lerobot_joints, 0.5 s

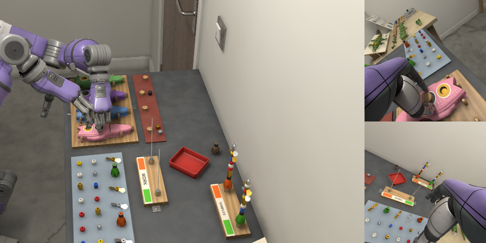R joints 129 59 -61 107 -103 98 -137, 521 -255 302, 0 0 -100, 100 0 0, 96, tips 15 -12 123, 21 106 124, 4 106 125, -13 107 122. L joints 83 19 -41 93 68 -86 -24, 535 -1 59, 0 0 -100, -27 96 0, 17, tips 15 -25 125, 15 -69 126, 7 -43 71, -10 -41 63. Torso joints 379. Base. Camera 828 -1165 1088, -2 76 -65, 100 7 6
{"right_j1.pos": 128.7, "right_j2.pos": 58.6, "right_j3.pos": -60.8, "right_j4.pos": 106.7, "right_j5.pos": -102.7, "right_j6.pos": 98.1, "right_j7.pos": -136.5, "right_grip.pos": 100, "right_thumb_x.pos": 14.9, "right_thumb_y.pos": -12.0, "right_thumb_z.pos": 123.1, "right_index_x.pos": 21.1, "right_index_y.pos": 105.6, "right_index_z.pos": 124.2, "right_middle_x.pos": 3.9, "right_middle_y.pos": 106.3, "right_middle_z.pos": 125.3, "right_ring_x.pos": -12.5, "right_ring_y.pos": 106.7, "right_ring_z.pos": 121.6, "left_j1.pos": 83.2, "left_j2.pos": 19.5, "left_j3.pos": -41.4, "left_j4.pos": 92.7, "left_j5.pos": 67.5, "left_j6.pos": -85.9, "left_j7.pos": -23.6, "left_grip.pos": 17, "left_thumb_x.pos": 15.0, "left_thumb_y.pos": -24.6, "left_thumb_z.pos": 124.6, "left_index_x.pos": 15.2, "left_index_y.pos": -69.1, "left_index_z.pos": 126.0, "left_middle_x.pos": 6.7, "left_middle_y.pos": -43.3, "left_middle_z.pos": 71.1, "left_ring_x.pos": -9.7, "left_ring_y.pos": -40.8, "left_ring_z.pos": 62.9, "t1.pos": 379.2, "forward.pos": 0.0, "left.pos": 0.0, "turn_left.pos": 0.0}

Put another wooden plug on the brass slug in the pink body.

{"right_j1.pos": 128.7, "right_j2.pos": 58.5, "right_j3.pos": -60.8, "right_j4.pos": 106.6, "right_j5.pos": -102.7, "right_j6.pos": 98.1, "right_j7.pos": -136.6, "right_grip.pos": 100, "right_thumb_x.pos": 14.9, "right_thumb_y.pos": -12.0, "right_thumb_z.pos": 123.1, "right_index_x.pos": 21.1, "right_index_y.pos": 105.6, "right_index_z.pos": 124.3, "right_middle_x.pos": 3.9, "right_middle_y.pos": 106.3, "right_middle_z.pos": 125.3, "right_ring_x.pos": -12.6, "right_ring_y.pos": 106.7, "right_ring_z.pos": 121.6, "left_j1.pos": 87.0, "left_j2.pos": 18.6, "left_j3.pos": -40.3, "left_j4.pos": 89.4, "left_j5.pos": 67.1, "left_j6.pos": -87.1, "left_j7.pos": -21.2, "left_grip.pos": 18, "left_thumb_x.pos": 15.2, "left_thumb_y.pos": -24.2, "left_thumb_z.pos": 124.6, "left_index_x.pos": 15.2, "left_index_y.pos": -68.8, "left_index_z.pos": 125.1, "left_middle_x.pos": 5.9, "left_middle_y.pos": -43.5, "left_middle_z.pos": 74.0, "left_ring_x.pos": -9.8, "left_ring_y.pos": -40.4, "left_ring_z.pos": 65.8, "t1.pos": 379.2, "forward.pos": 0.0, "left.pos": -0.1, "turn_left.pos": 0.0}
